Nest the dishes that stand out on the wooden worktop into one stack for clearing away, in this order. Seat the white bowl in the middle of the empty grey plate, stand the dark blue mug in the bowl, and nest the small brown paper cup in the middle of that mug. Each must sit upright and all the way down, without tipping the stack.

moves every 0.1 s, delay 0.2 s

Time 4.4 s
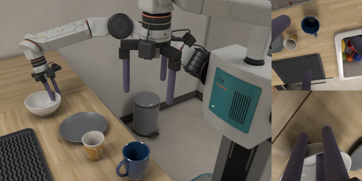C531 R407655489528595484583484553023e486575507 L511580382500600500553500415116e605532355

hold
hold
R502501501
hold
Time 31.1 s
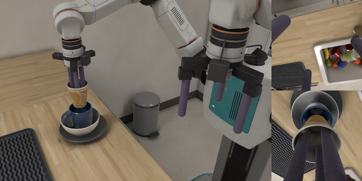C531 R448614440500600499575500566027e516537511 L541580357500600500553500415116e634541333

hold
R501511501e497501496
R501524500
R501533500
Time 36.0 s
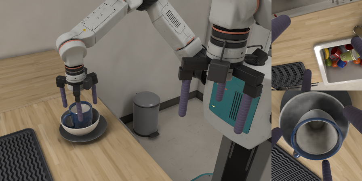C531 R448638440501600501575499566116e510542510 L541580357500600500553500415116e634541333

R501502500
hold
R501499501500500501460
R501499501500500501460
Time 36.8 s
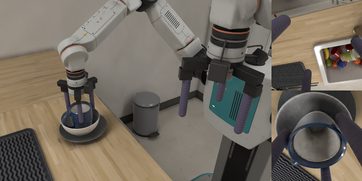C531 R448641440500600501575500566086e509543510 L541580357500600500553500415116e634541333

R501499501500500500490
R501499501500500500490
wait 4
R502499502
R503499505
R503499506
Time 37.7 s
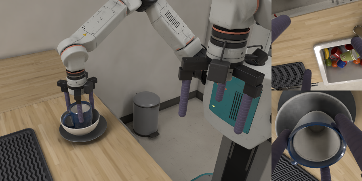C531 R448641440500600501575500566086e509543510 L541580357500600500553500415116e634541333

R503499506
R503499505
R503499505
R503499504
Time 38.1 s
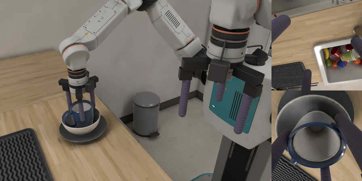C531 R449641442500600500575500566086e509543512 L541580357500600500553500415116e634541333

R502499503
R502499502
hold
hold
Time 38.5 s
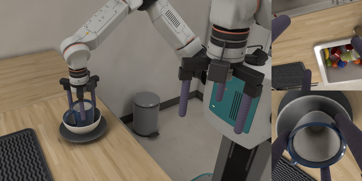C531 R450641443500600500575500566086e510543514 L541580357500600500553500415116e634541333

hold
R501499500
R500499499500500500531
hold
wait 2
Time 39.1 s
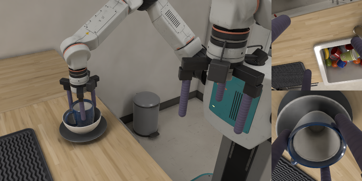C531 R450641443500600501575500566086e510543513 L541580357500600500553500415116e634541333

hold
hold
R501497500
R501488500
R501476501
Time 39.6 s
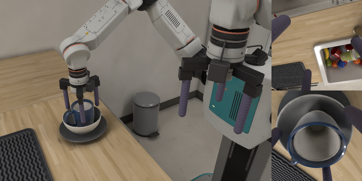C531 R449641443500600501575500566116e510543513 L541580357500600500553500415116e634541333

R502464501
R503457502e513489498
R507457508e516488502
R511460516e518489509
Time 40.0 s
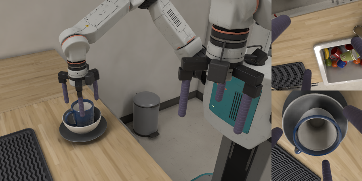C531 R449632443500600500575500566116e513541514 L541580357500600500553500415116e634541333

R516466524e521491518
R520474528e521493522
R517482524e516496519
R513488517e500509523
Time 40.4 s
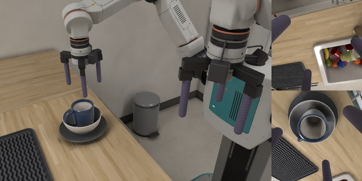C531 R454615449499600500575500566116e522536520 L541580357500600500553500415116e634541333

R508493510e490515522
hold
R501499501
hold
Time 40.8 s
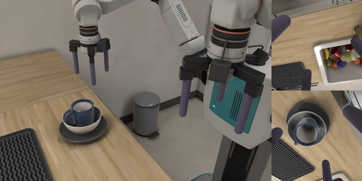C531 R460609457499600500575500566116e525538531 L542580357500600500553500415116e634541333

hold
hold
hold
hold
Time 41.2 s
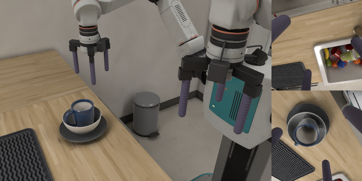C531 R459609457500600500575500566116e525538531 L541580357500600500553500415116e634541333

hold
hold
hold
hold
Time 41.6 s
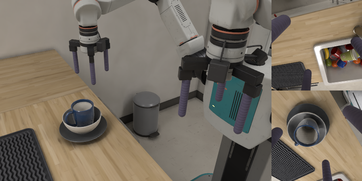C531 R459609458500600500575500566116e525538531 L541580357500600500553500415116e634541333

hold
hold
hold
hold
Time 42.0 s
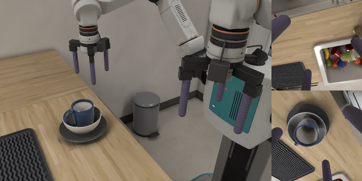C531 R459609458500600500575500566116e525538531 L541580357500600500553500415116e634541333

done
